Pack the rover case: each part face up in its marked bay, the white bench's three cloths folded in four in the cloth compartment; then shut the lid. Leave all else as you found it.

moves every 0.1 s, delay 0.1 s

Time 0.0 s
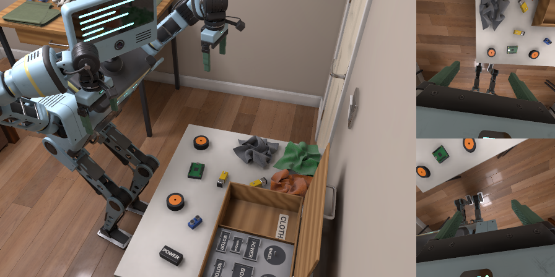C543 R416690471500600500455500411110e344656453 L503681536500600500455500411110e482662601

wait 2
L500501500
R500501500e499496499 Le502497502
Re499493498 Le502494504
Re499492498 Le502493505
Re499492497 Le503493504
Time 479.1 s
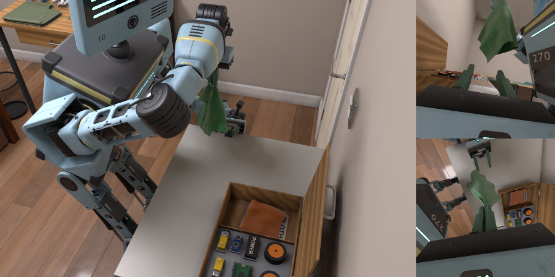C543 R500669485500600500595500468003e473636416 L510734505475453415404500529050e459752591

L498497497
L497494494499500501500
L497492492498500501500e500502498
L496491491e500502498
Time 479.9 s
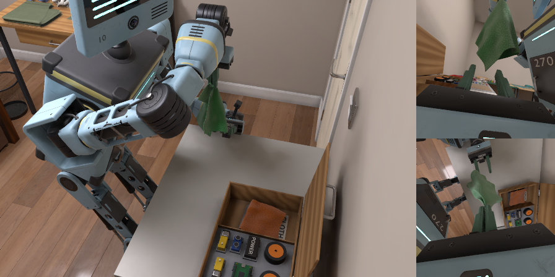C543 R500669485500600500595500468003e473636416 L508728499475450417404500529044e458753589

L498496496
L499498498
hold
hold
L500500499500499500490
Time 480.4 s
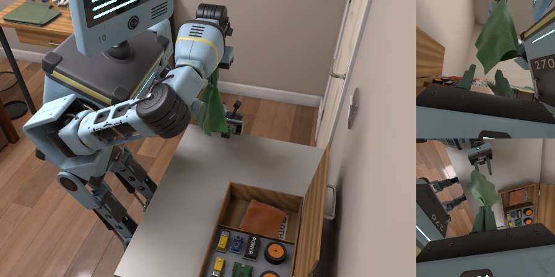C543 R500669485500600500595500468003e473636416 L507727497475449418404500529044e458753587

L499499498
L498498496
L498497494
L498497493
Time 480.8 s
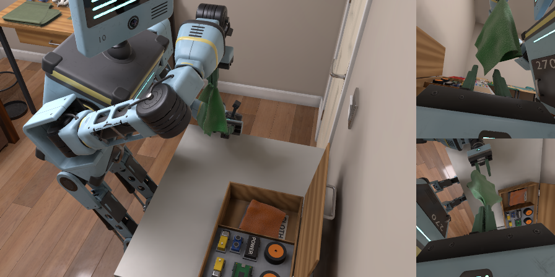C543 R500669485500600500595500468003e473636416 L506726496476449418404500528034e458754586

L498497494
L498498496
L499499497
hold
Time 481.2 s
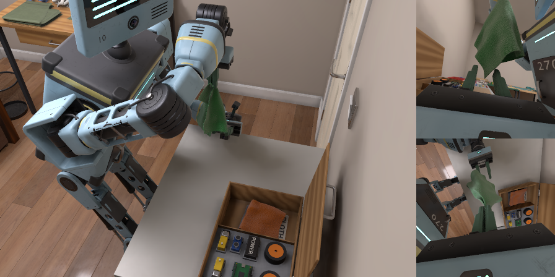C543 R500669485500600500595500468003e473636416 L506725494476449418404500528034e458754586

hold
L500500500
hold
hold
L500500500500500500466
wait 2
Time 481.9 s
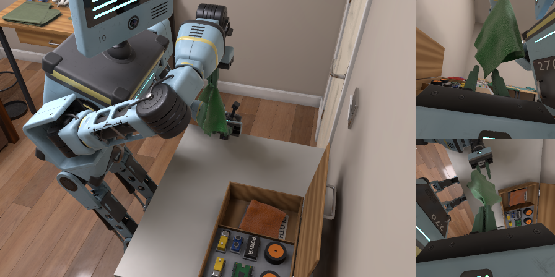C543 R500669485500600500595500468003e473636416 L506725493476449418404500528015e458754585

hold
hold
hold
hold
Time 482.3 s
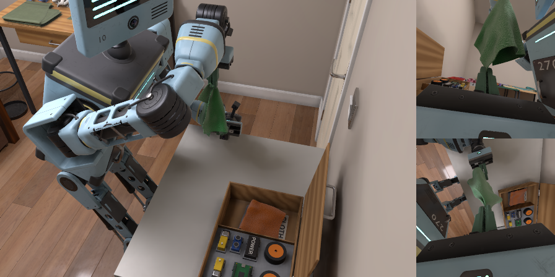C543 R500669485500600500595500468003e473636416 L506725493476449418404500528002e458754585

hold
hold
hold
hold
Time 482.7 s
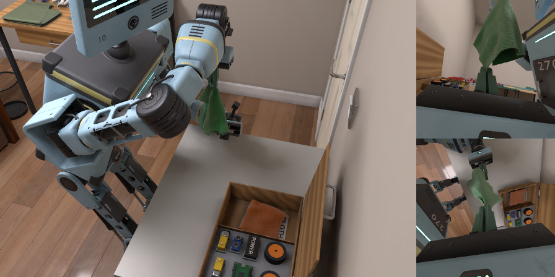C543 R500669485500600500595500468003e473636416 L506725493476449418404500528002e458754585

hold
hold
hold
hold
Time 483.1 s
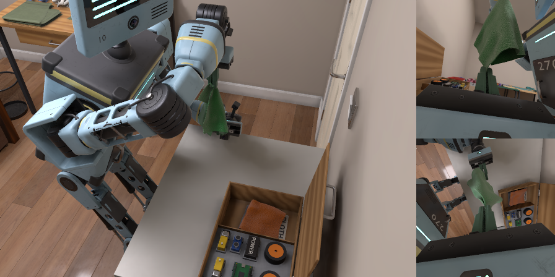C543 R500669485500600500595500468003e473636416 L506725493476449418404500528002e458754585

hold
hold
hold
L500499501502500499500
